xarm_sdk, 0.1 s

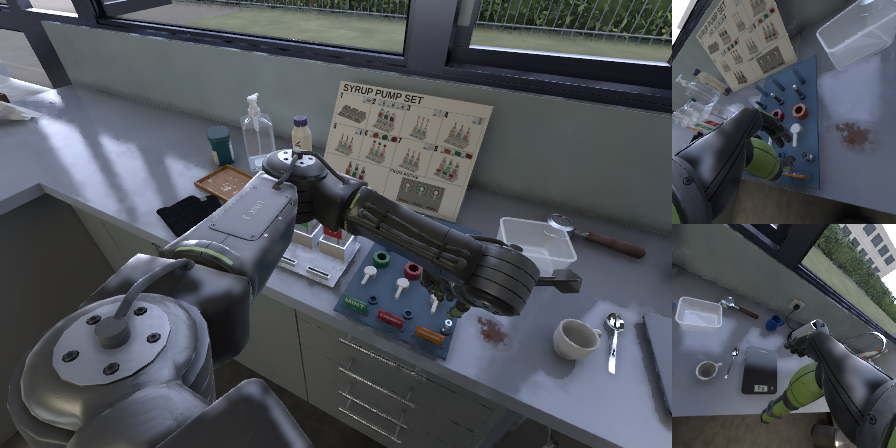R 585 -109 372, 0 0 -100, 100 0 0, 96, tips 15 -12 123, 21 106 124, 4 106 125, -13 107 122, -28 104 102. L 462 190 88, 0 1 -100, -65 -76 -1, 20, tips 15 -30 124, 24 -64 125, 6 -64 125, -10 -40 66, -22 -39 59. Base. Head 48 41. Camera 81 63 580, 50 56 -66, 74 -67 0
right.set_servo_cartesian([585.1, -108.7, 371.6, -179.8, 0.1, 90.0])
right.set_gripper_position(850)
right.move_thumb(15.0, -12.0, 123.1)
right.move_index(21.1, 105.6, 124.2)
right.move_middle(4.0, 106.3, 125.3)
right.move_ring(-12.5, 106.7, 121.6)
right.move_little(-28.1, 104.4, 102.2)
left.set_servo_cartesian([462.3, 190.4, 88.2, -179.7, 0.3, -40.8])
left.set_gripper_position(174)
left.move_thumb(15.3, -29.8, 124.0)
left.move_index(23.7, -64.4, 124.9)
left.move_middle(6.0, -64.4, 125.2)
left.move_ring(-9.8, -40.5, 65.8)
left.move_little(-21.5, -39.4, 59.1)
base.move(0.0, 0.0, 0.0)
head.move(48.1, 40.8)

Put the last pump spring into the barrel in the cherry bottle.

right.set_servo_cartesian([584.9, -109.0, 371.5, -179.9, 0.0, 90.0])
left.set_servo_cartesian([463.4, 176.8, 82.1, -179.8, 0.5, -39.9])
left.set_gripper_position(176)
left.move_thumb(15.4, -29.6, 124.1)
left.move_index(23.6, -64.5, 124.9)
left.move_middle(6.0, -64.6, 125.2)
left.move_little(-21.6, -39.5, 58.6)
base.move(0.0, 0.1, 0.0)
